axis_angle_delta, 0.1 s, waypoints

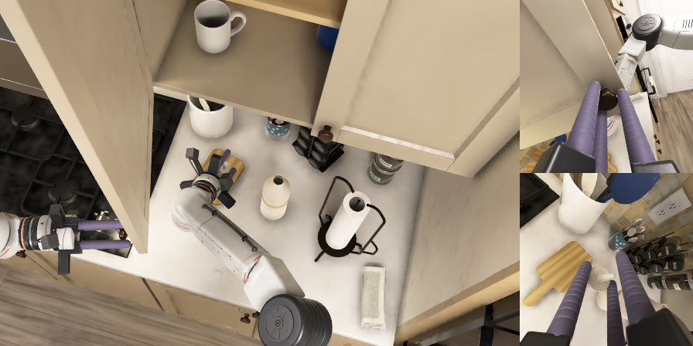R 809 -62 211, 80 -7 -59, 59 -5 80, 45. L 486 35 518, 31 -95 -1, -92 -30 -25, 32. Camera 227 -258 1582, 39 7 -92, 27 -96 4

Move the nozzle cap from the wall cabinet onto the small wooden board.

right position: 3.0 3.3 -5.2; rotation: 0.23 -0.36 -0.90 1.9; gripper: 4.1
left position: 0.0 0.0 0.2; rotation: -0.69 -0.32 0.65 0.8; gripper: 0.0
